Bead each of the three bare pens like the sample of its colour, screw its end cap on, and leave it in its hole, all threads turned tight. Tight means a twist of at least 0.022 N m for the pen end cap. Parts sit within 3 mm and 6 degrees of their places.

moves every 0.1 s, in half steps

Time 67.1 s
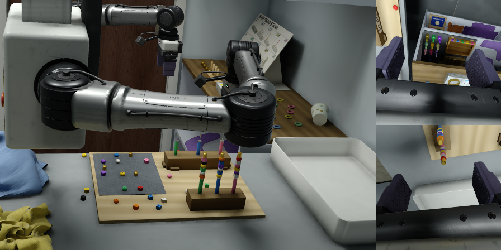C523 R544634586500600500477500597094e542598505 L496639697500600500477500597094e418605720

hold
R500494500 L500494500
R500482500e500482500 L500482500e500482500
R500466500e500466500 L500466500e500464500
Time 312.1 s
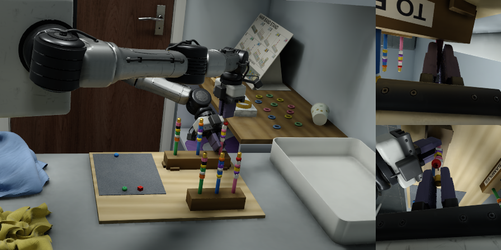C523 R548657650500600500557500418011e509596579 L547686651544558432584500554008e449632681

R503520505
R501522504
R500518500
R500512500
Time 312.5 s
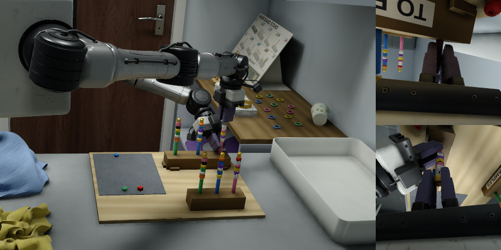C523 R548661651500600500557500418011e504599584 L547686651544558432584500554010e449632681

R502508499
hold
hold
hold
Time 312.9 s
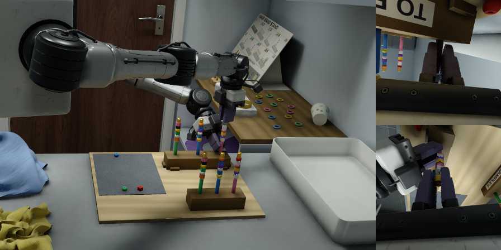C523 R548661651500600500557500418011e502599585 L547686651544558432584501554010e450632681

R499496498
R499484498
R500478498
R500480500
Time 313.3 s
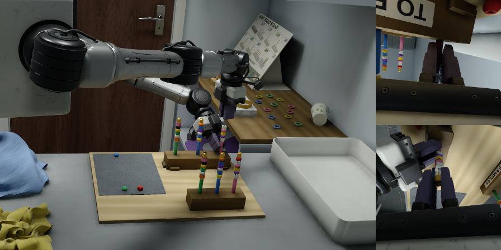C523 R548658651500600500557500418011e506597582 L547686651544558432584500554010e449632681

R498488500
hold
hold
R500502502500498500500
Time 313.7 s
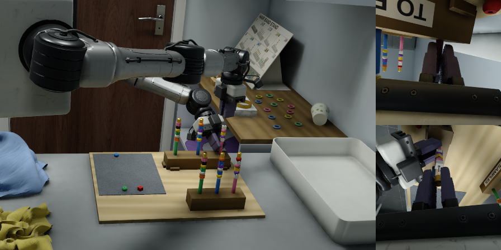C523 R548657651500600500557500418011e507596581 L547686651544558432584500554010e449632681

hold
hold
L500502500501500502516
hold
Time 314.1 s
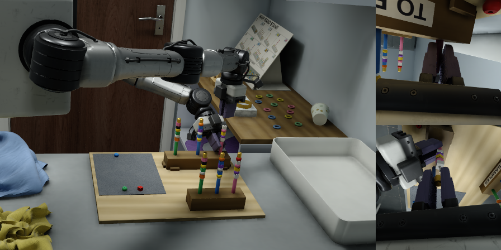C523 R548657651500600500558500418011e506596582 L547686651544559432584500554010e450632681

L500502500500500500500
hold
hold
hold
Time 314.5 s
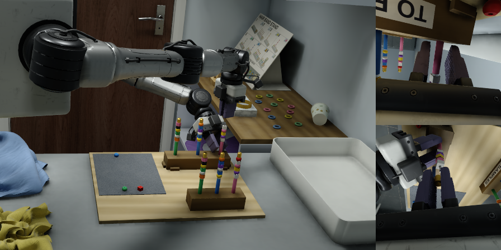C523 R548657651500600500558500418011e506596582 L547686651544559432584500554026e450632680

R501498496500502500500 L500498502
R499498481500508500500 L490496514
R499496463500514500500e567480436 L481492528
R498494440500522500500e579472414 L470486546
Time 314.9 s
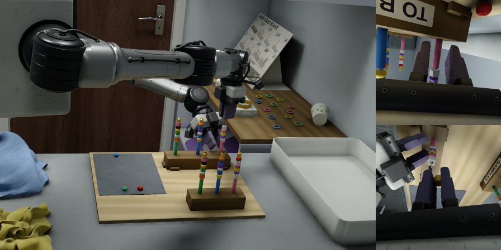C523 R548656646501600500552500414011e514594574 L544685655544559432584500554026e448632683

R495494422500530502500 L460480562
R494492410500534502500 L451474572
R493492403500536502500 L450470570
R493492402500536502500e548474397 L461472558
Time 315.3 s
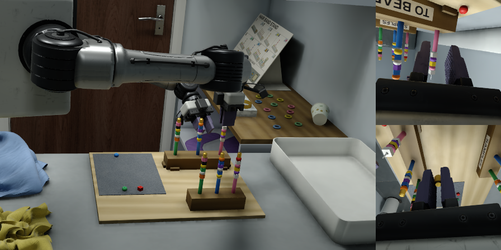C523 R546655627501600500529500404011e529589552 L535679670544559432584500554026e438629692

R493492402500536502500e538474396 L473480541
R496490400500536502500e531476400 L486488521
R496492400500538502500
R493492402500538502500
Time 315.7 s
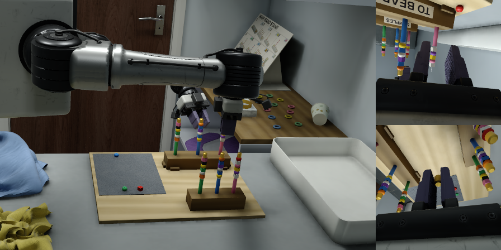C523 R545653606500600501502501400011e536584530 L532677674544559432584500554026e434627695

R494492400498538500500
R495492402498536500500
R495492404500536502500e500480407
R495492420500528502500e497482427
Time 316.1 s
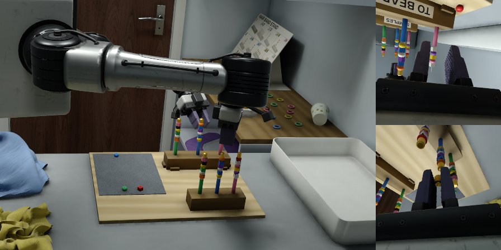C523 R543651588500600501478501402011e537581510 L532677674544559432584500554026e434627695

R497496446e496490450
R498498473498504500500e498500475
R499498487500502500500
R500500494500502500500
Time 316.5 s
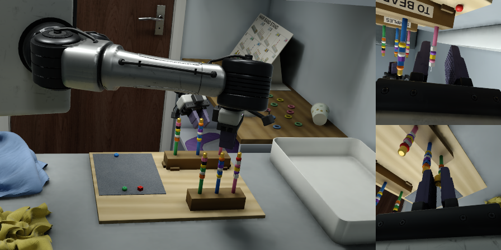C523 R543650580500600500472500404011e536580502 L532677674544559432584500554026e434627695

R501502496
R500500500
hold
L500498500500500500540
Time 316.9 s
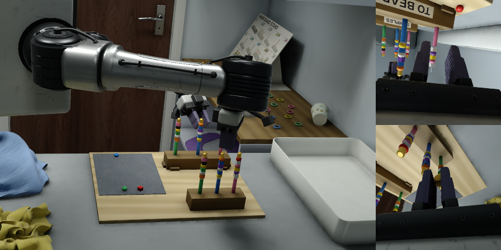C523 R543651580500600500472500404011e536580502 L532677674544559432584500554026e434627694

L500492502512492509540
L500484506532482522540
L500474510545476536540
L499468512551472545540
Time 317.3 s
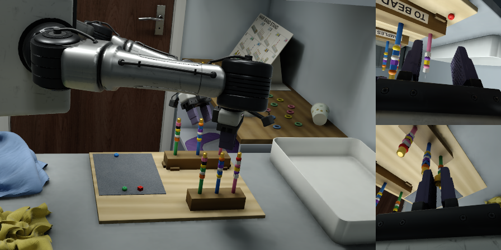C523 R543651580500600500472500404011e536580502 L532673675538581455576501565049e434618699

L497464512553468552535e551410511
L493462511552464556500e570416493
L491458512549464560500
L491454512546464565500
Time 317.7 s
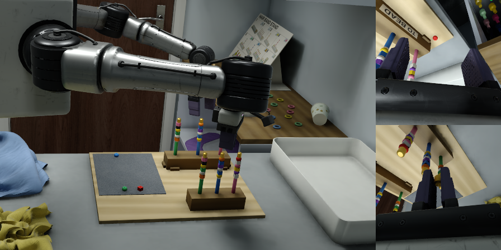C523 R543650580500600500472500404011e536580502 L530665678507600495556500583080e447601698

L489454510540466570500
L488450505536466573500
L487454501529468565500
L490462498520476552500
